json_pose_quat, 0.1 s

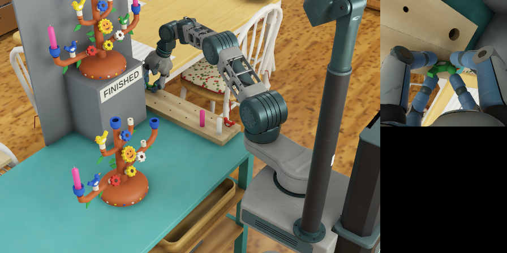R 801 -160 889, 33 15 -93, 90 -33 27, 35, tips 0 -27 158, 27 0 158, 0 27 157, -27 0 157. Base. Camera -417 1143 2072, 49 -62 -62, -79 -61 -1
{"arm": {"position": [0.801, -0.160, 0.889], "rotation": [0.038, 0.796, 0.577, 0.179], "gripper": 0.035, "thumb": [0.000, -0.027, 0.158], "index": [0.027, 0.000, 0.158], "middle": [0.000, 0.027, 0.157], "ring": [-0.027, 0.000, 0.157]}, "base": [0.000, 0.000, 0.000]}

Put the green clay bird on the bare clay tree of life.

{"arm": {"position": [0.802, -0.161, 0.889], "rotation": [0.038, 0.796, 0.576, 0.179], "gripper": 0.027, "thumb": [0.000, -0.022, 0.158], "index": [0.021, 0.000, 0.158], "middle": [0.000, 0.023, 0.158], "ring": [-0.023, 0.000, 0.158]}}
